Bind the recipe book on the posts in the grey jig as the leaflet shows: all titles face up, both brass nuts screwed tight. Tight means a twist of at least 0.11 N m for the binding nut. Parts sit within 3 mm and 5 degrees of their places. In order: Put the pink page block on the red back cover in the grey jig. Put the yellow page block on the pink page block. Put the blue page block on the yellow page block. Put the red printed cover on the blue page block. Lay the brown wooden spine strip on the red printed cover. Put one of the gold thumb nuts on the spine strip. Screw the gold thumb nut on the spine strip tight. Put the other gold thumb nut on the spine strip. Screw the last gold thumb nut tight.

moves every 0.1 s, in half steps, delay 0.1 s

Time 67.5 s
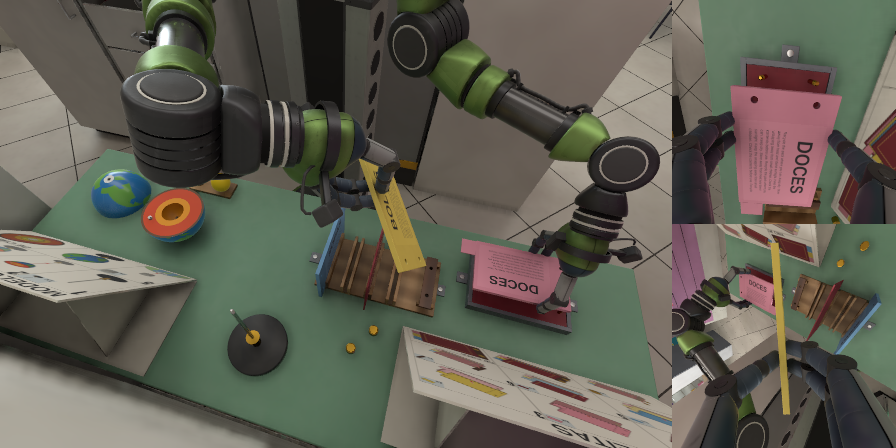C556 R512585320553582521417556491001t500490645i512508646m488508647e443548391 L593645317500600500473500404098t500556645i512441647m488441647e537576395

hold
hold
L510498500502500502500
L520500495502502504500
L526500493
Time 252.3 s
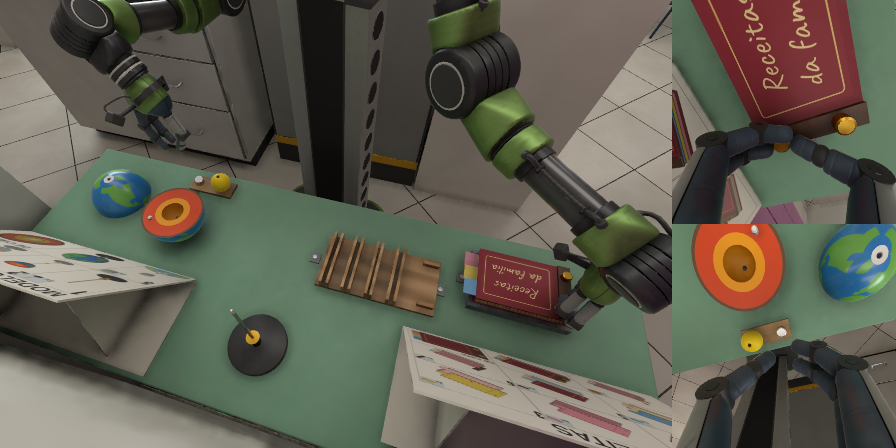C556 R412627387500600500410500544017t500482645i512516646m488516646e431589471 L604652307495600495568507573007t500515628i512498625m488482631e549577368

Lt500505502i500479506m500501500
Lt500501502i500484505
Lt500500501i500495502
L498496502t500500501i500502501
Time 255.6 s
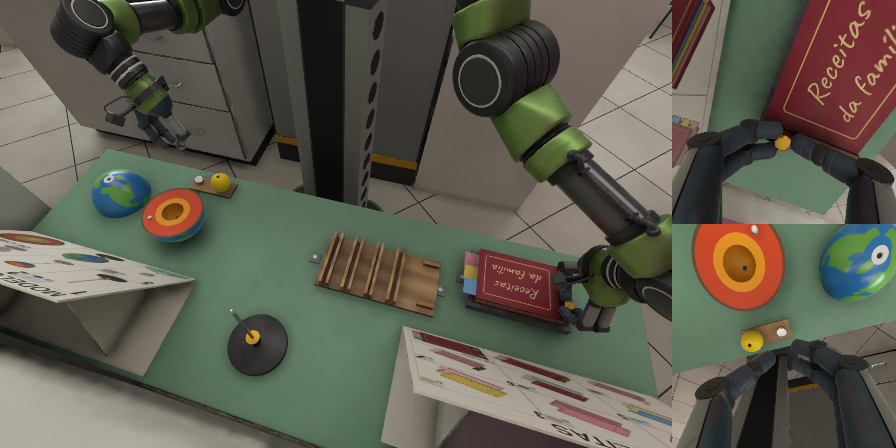C556 R412627387500600500410500544017t500482645i512516646m488516646e431589471 L603652306500600493500507600008t500514629i512490631m488487631e557570360

Lt500482488i500512493m500515492
L498502502500502500500i500510494m500516492
L498504502500506502500t500484489i500509495
L498504502500518502500
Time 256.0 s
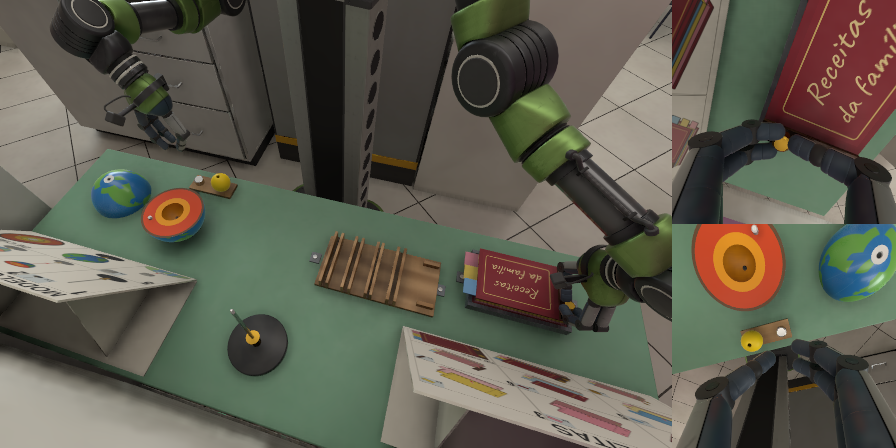C556 R412627387500600500410500544017t500482645i512516646m488516646e431589472 L603652306500600493500507600005t500512628i512492629m488487630e557570361

L498506502500532502500
L498506502502540500500
L498506502502544500500
L498506502502544500500
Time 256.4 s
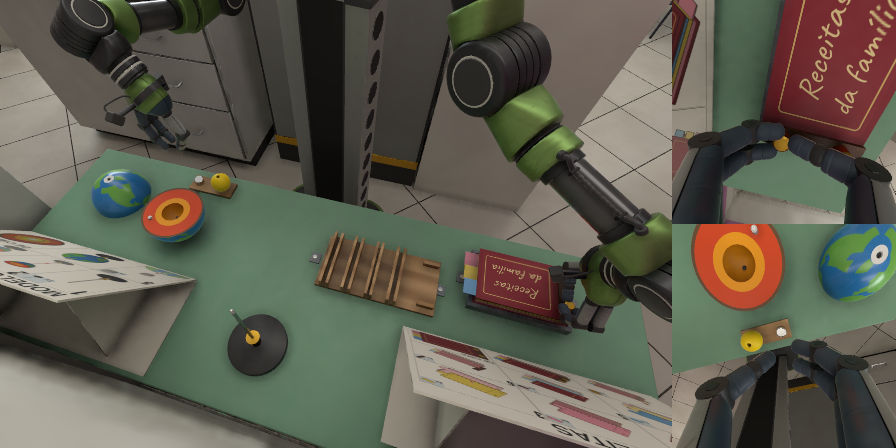C556 R412627387500600500410500544017t500482645i512516646m488516646e431589472 L603652306499600493517507598006t500512628i512492629m488487630e555571361

L498506504502546502500
L498506502502546502500
L498506502502544502500
L498506502502532500500
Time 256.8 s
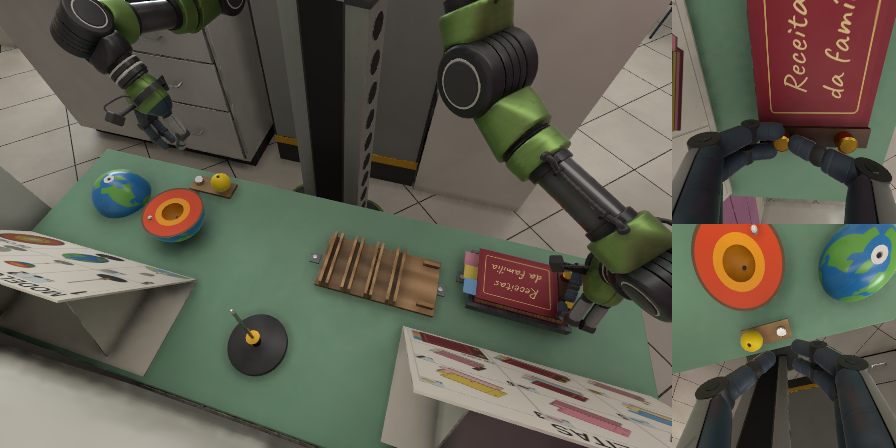C556 R412627387500600500410500544017t500482645i512516646m488516646e431589471 L604652306497600494542507590006t500512628i512492629m488487630e553573364

L496506502502520500500
hold
hold
hold
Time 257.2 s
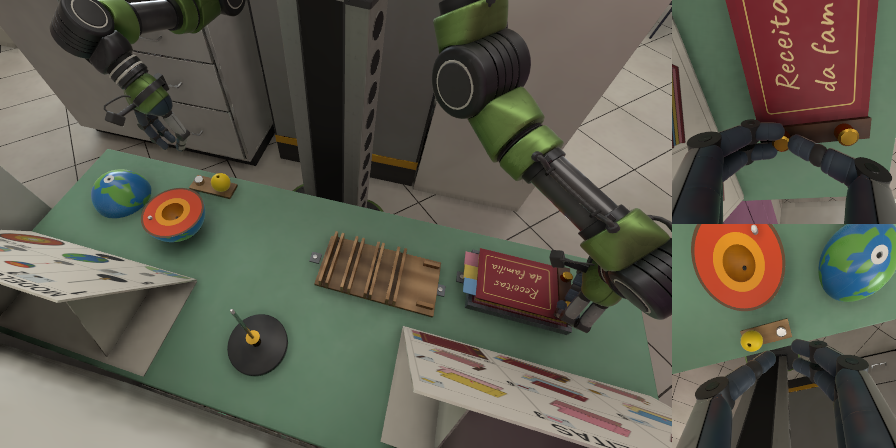C556 R412627387500600500410500544017t500482645i512516646m488516646e431589471 L604652306497600494552507585006t500512628i512492629m488487630e551575365

L498502502t500488493i500507497m500512495
L500498502t500496498i500503499m500504499
Lt500501500i500499500m500499500
Lt500502500i500498500m500498500
Lt500503500i500496500m500496500
Lt500504500i500496500m500495500
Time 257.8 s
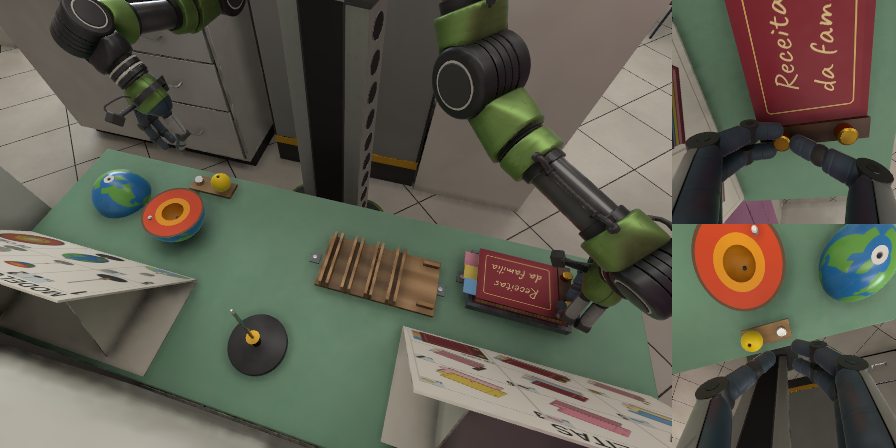C556 R412627387500600500410500544017t500482645i512516646m488516646e431589472 L604652306497600495552506585008t500514628i512491630m488486631e551575365

Lt500508501i500489500m500493500
Lt500509501i500488501m500495500
Lt500509502i500492501m500497500
L498498504t500510502i500495501m500497500
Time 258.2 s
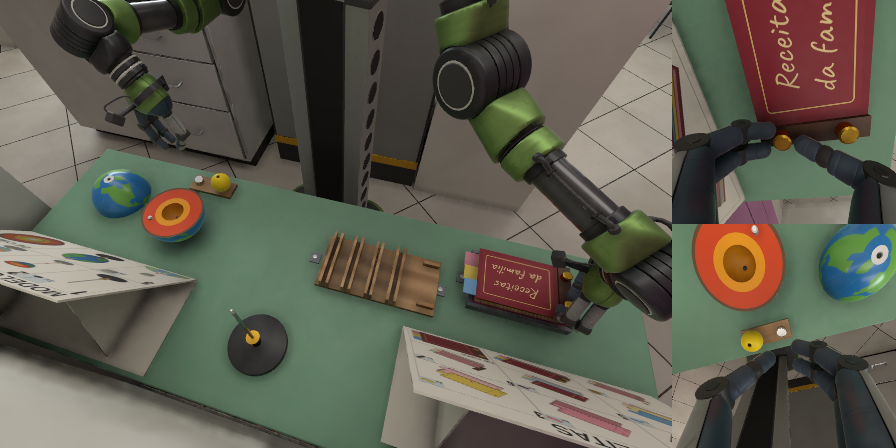C556 R412627387500600500410500544017t500482645i512516646m488516646e431589472 L604652306496600495553506585022t500520628i512481630m488480631e551574365

L498488504t500519502i500490501m500489500
L498474506498500500500t500524508i500486507m500485507
L499438514494502502500t500520509m500485508
L497410530488502505500t500505506i500491506
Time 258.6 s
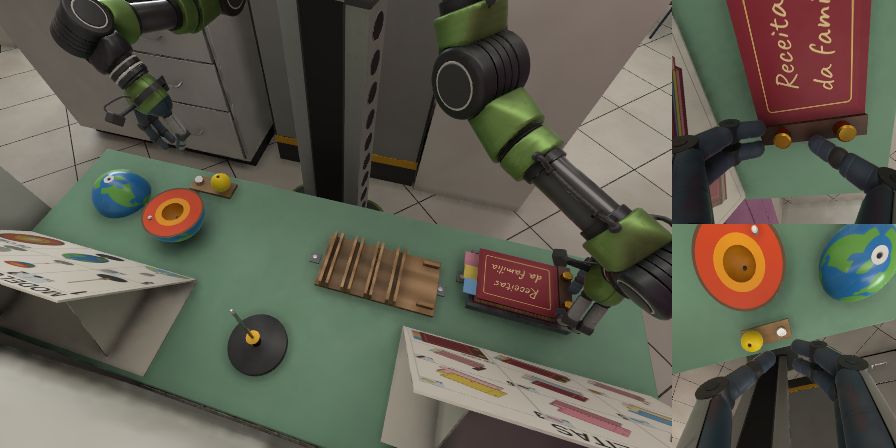C556 R412627387500600500410500544017t500482645i512516646m488516646e431589472 L604650306496600495553506585048t500537631i512471632m488471632e551575366

L495408562478502507500t500496502
L491426595468500510500t500493500
L489448609463500512500i500499501
L489464605459500512500
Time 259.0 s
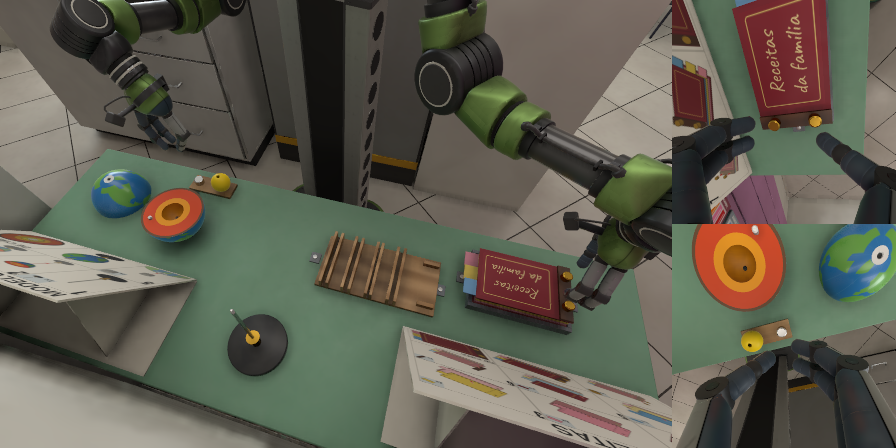C556 R412627387500600500410500544017t500482645i512516646m488516646e431589472 L603636315493598483553518583062t500541637i512463638m488462639e546582379

L492476584463500512500
L493482564468498510500
L496488544476498507500
L497492528484500505500
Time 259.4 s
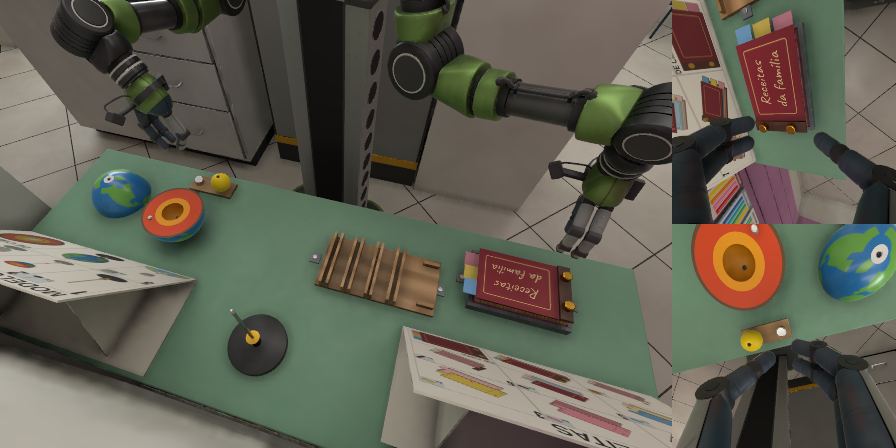C556 R412627387500600500410500544017t500482645i512516646m488516646e431589471 L601631330487591461551540576060t500540637i512462639m488462639e538588395

L497496516490500502500
hold
hold
hold
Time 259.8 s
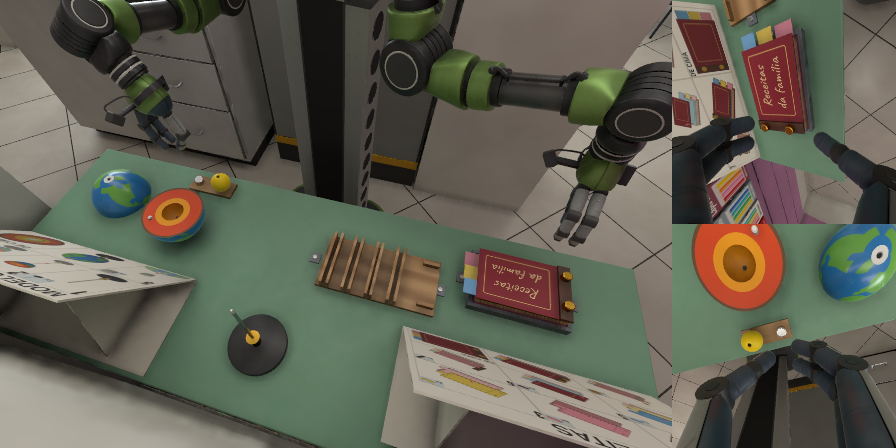C556 R412627387500600500410500544017t500482645i512516646m488516646e431589471 L601630333485588454550547573060t500540637i512462639m488462639e535589399

L500498502
hold
hold
hold
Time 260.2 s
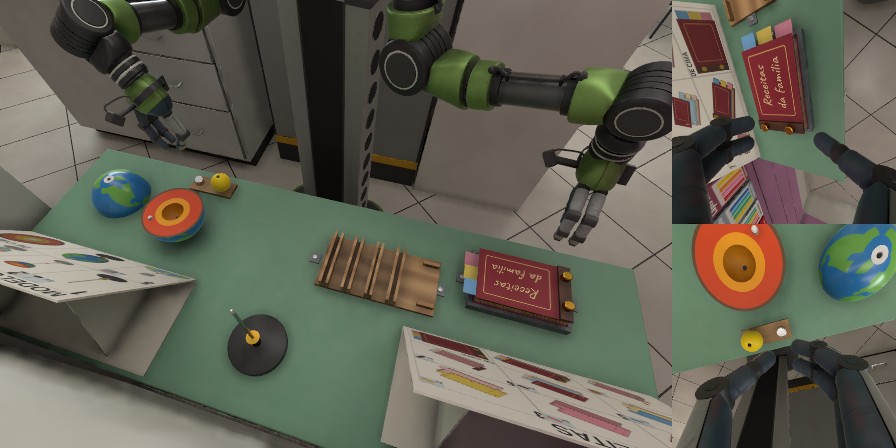C556 R412627387500600500410500544017t500482645i512516646m488516646e431589471 L601630333485588454550547573060t500540637i512462639m488462639e535589399

hold
hold
hold
hold
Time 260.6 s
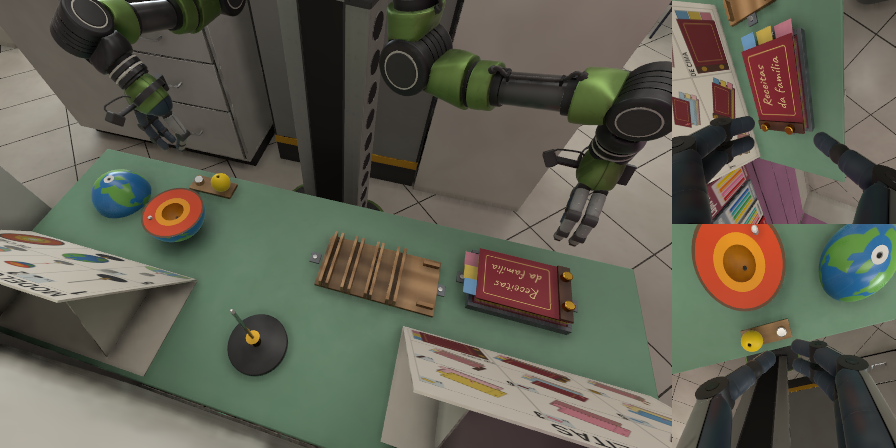C556 R412627387500600500410500544017t500482645i512516646m488516646e431589471 L601630333485588454550547573060t500540637i512462639m488462639e535589399

done
